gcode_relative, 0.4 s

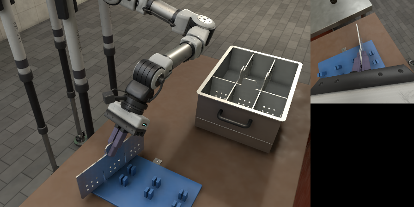R 426 -576 104, -30 -59 -75, -89 45 0, 3. Base. Camera 662 -1046 688, -19 75 -63, 97 25 1

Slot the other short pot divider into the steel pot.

G91 G1 X0.0 Y0.2 Z38.7 A0.0 B0.0 C0.0 S0.0
